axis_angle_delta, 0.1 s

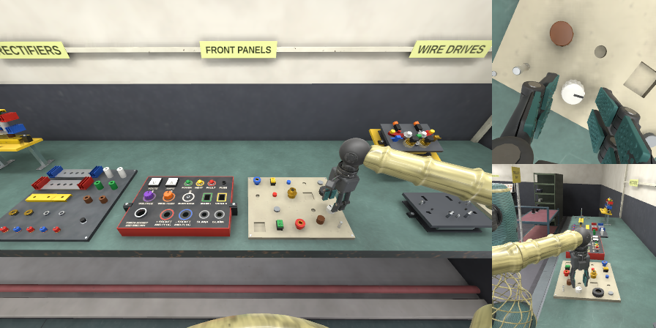R 538 -452 871, 0 0 -100, 100 6 0, 49. Base. Head -12 38. Camera 123 -19 1439, 77 -16 -61, -21 -98 0

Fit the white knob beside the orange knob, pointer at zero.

position: 0.0 -0.2 -0.2; rotation: -0.94 0.15 -0.30 0.2
base: 0.0 0.0 0.0
head: 0.1 0.0
